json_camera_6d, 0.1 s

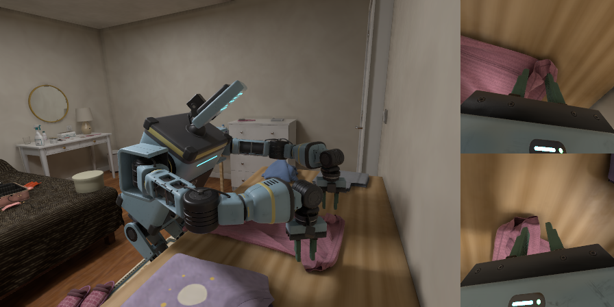R 233 320 793, 5 97 23, -100 6 -6, 34. L 418 219 1070, 5 97 24, 96 1 -27, 34. Base. Camera 1333, -4 -97 -24
{"right": {"position": [0.233, 0.320, 0.793], "rotation": [0.074, 0.223, -0.972, -0.996, 0.064, -0.061], "gripper": 0.034}, "left": {"position": [0.418, 0.219, 1.070], "rotation": [0.261, -0.248, 0.933, 0.964, 0.013, -0.266], "gripper": 0.034}, "base": [0.000, 0.000, 0.000]}

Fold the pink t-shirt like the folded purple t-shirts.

{"right": {"position": [0.232, 0.322, 0.794], "rotation": [0.070, 0.223, -0.972, -0.996, 0.063, -0.057], "gripper": 0.034}, "left": {"position": [0.418, 0.224, 1.072], "rotation": [0.274, -0.248, 0.929, 0.960, 0.016, -0.279], "gripper": 0.034}, "base": [0.000, 0.000, 0.000]}
